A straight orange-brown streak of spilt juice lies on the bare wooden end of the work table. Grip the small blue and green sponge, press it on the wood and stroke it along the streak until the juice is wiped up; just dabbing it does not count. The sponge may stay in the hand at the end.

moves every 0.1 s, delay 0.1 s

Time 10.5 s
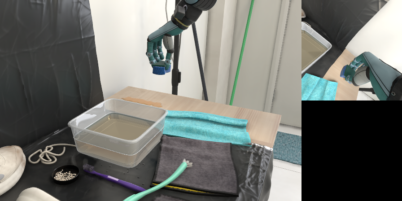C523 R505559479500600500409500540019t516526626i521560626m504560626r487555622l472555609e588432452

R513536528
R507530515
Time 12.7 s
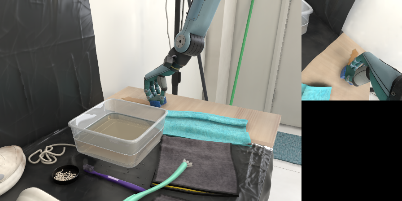C523 R499595498501600500411500546019t516525626i521560626m504559626r487555622l472555609e568459484

R470500515
R470499515
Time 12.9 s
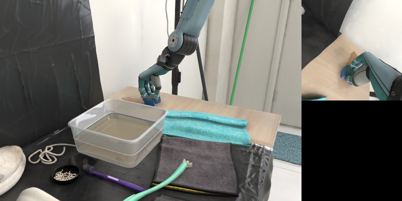C523 R495596500501600500411500546019t516525626i521560626m504559626r487554622l472555609e566460483

R470499516
R470500515
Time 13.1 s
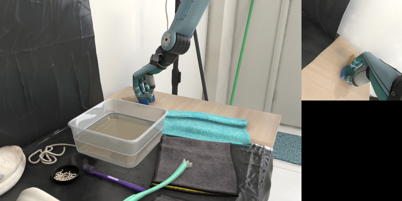C523 R490595502501600500411500546019t516525626i521560626m504559626r487554622l472555609e564461482

R470500515
R470499515
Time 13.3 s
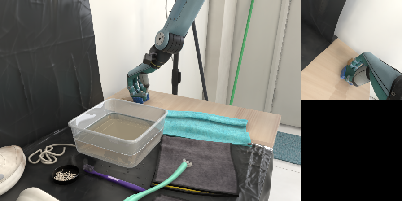C523 R485596505501600500411500546019t516525626i521560626m504559626r487554622l472555609e561464481

R470499515
R471499515
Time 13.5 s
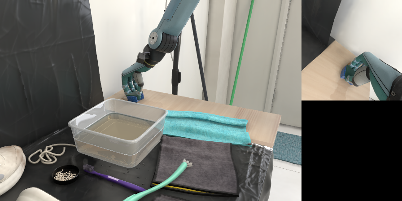C523 R480596508501600500411501546019t516525626i521560626m504559626r487554622l472555609e558466479

R472499515
R476498512
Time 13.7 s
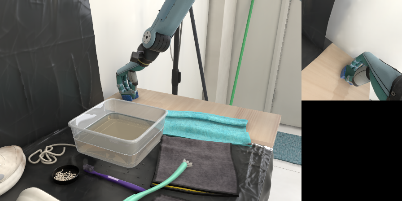C523 R475595510501600500411501546019t516525626i521560626m504559626r487554622l472555609e556468478

R486488506
R498476500
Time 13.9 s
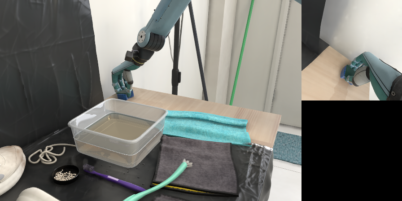C523 R470595513501600500411501546019t516525626i521560626m504559626r487554622l472555609e552471476

R509459495
R517448491
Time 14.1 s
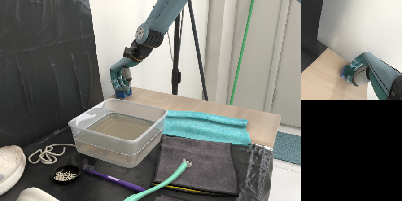C523 R470591513501600500411500546019t516525626i521560626m504559626r487554623l472555609e553470475

R521442489
R523444488i500497499r500498499l500499500
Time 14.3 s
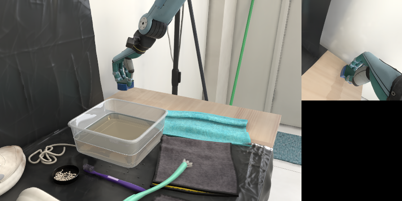C523 R474579511500600501411500546019t516525626i521560626m504559626r487554622l472555609e559459470

R519454489
R515466492
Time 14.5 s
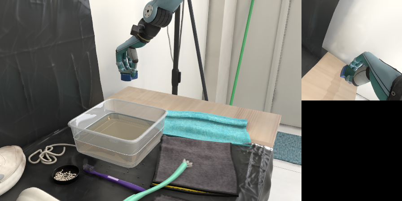C523 R477572509500600501411499546019t516525626i521560626m504559626r487554622l472554609e561455467

R509480495
hold
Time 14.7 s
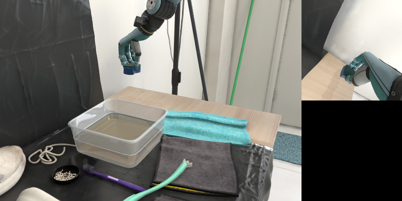C523 R479567508500600501411500546019t516525626i521560626m504559626r487554622l472554609e565450464

hold
hold
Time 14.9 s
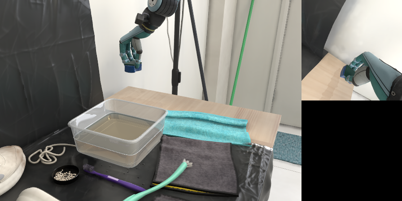C523 R480566507500600501411500546019t516525626i521560626m504559626r487554622l472554609e566449463

hold
hold
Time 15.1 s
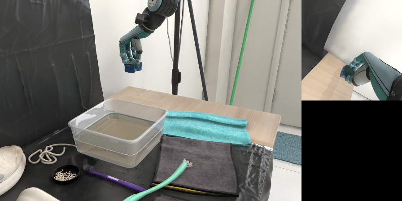C523 R480566507500600501411500546019t516525626i521560626m504559626r487554622l472554609e566449463

hold
hold
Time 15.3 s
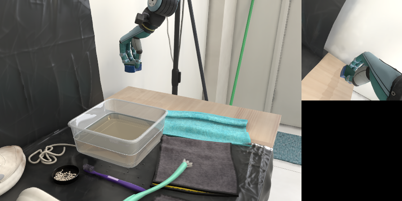C523 R480566507500600501411500546019t516525626i521560626m504559626r487554622l472554609e566449463

hold
hold
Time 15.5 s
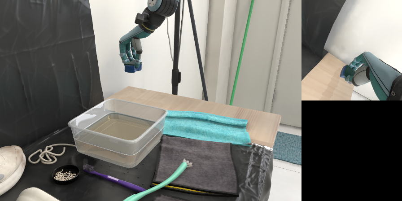C523 R480566507500600501411500546019t516525626i521560626m504559626r487554622l472554609e566449463

hold
hold
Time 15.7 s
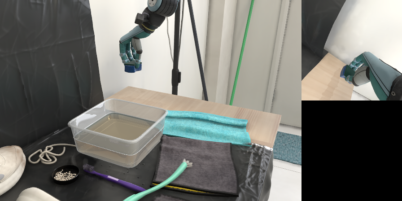C523 R480566507500600501411500546019t516525626i521560626m504559626r487554622l472554609e566449463

hold
hold
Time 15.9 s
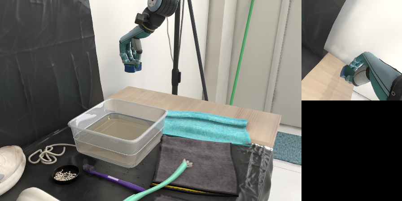C523 R480566507500600501411500546019t516525626i521560626m504559626r487554622l472554609e566449463

hold
hold
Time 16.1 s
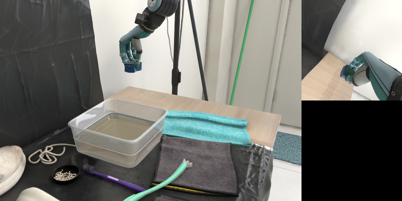C523 R480566507500600501411500546019t516525626i521560626m504559626r487554622l472554609e566449463

done
